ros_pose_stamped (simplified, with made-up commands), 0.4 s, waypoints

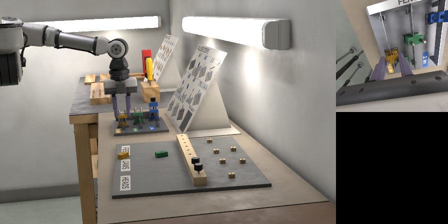R 562 320 61, 0 0 -100, 100 0 0, 31. Base. Camera 511 -1314 404, 12 97 -21, 99 -14 -5
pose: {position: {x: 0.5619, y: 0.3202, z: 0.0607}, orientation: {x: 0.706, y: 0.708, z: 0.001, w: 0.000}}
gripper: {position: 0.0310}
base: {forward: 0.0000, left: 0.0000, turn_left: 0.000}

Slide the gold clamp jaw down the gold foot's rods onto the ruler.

pose: {position: {x: 0.5619, y: 0.3202, z: 0.0577}, orientation: {x: 0.709, y: 0.705, z: 0.002, w: 0.000}}
gripper: {position: 0.0460}
base: {forward: 0.0001, left: 0.0000, turn_left: 0.000}
